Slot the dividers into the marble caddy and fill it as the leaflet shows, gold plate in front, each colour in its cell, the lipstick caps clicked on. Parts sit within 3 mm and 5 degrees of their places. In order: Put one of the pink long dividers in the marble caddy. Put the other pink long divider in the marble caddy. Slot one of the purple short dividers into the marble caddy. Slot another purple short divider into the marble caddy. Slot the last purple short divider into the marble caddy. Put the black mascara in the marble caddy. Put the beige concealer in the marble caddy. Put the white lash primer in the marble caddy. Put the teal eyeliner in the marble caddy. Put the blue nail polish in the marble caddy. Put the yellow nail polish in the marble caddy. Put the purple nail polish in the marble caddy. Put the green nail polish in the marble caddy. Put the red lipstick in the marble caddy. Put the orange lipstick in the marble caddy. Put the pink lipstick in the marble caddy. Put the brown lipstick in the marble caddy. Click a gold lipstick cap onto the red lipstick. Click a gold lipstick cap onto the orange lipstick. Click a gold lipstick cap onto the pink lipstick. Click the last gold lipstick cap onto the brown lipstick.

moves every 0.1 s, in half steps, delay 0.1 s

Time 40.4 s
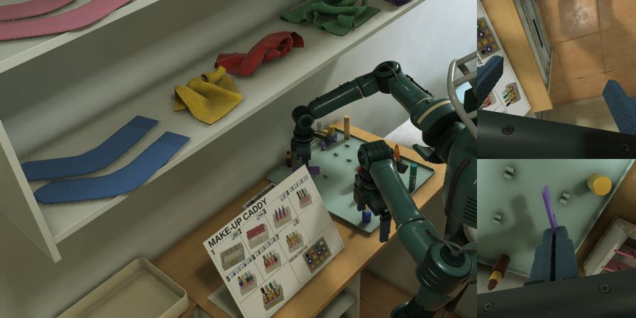C537 R514817642500600501475501403002e585740654 L551758512499600500528500404110e571722442

R437494455498540501500
R439494454500538500500
R438496452500538500500
R436498453501540502500e437500465
R437502455501536502500e435498460
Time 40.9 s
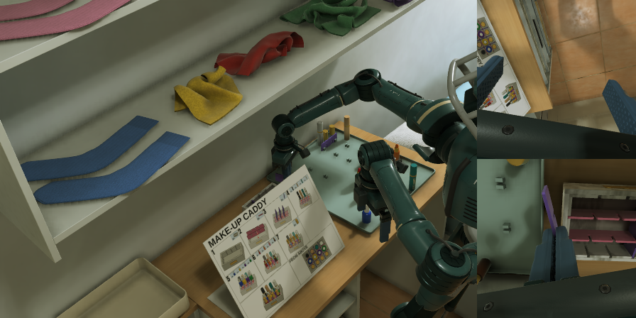C537 R498816629500600501442501419002e568741646 L551758512499600500528500404110e571722442

R434504453501528502500
R445512458500520500500
R461520469
R478520485
hold
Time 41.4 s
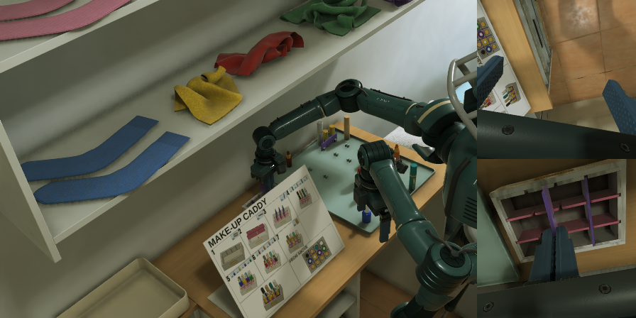C537 R485819621500600501430501429002e555743636 L551758512499600500528500404110e571722442

hold
hold
R500500500
R500502500
R500506500
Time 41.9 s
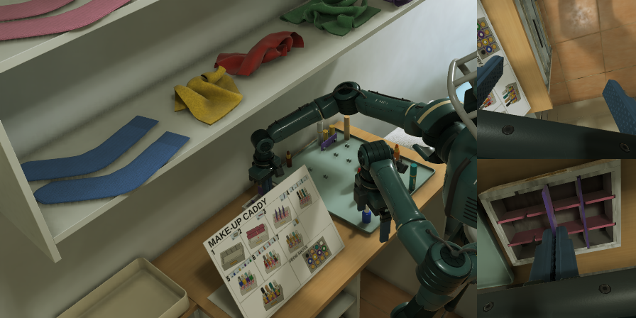C537 R485820620500600501430500429002e555743635 L551758512499600500528500404110e571722442

R500508500
R500508500
R498508501
hold
R499502498
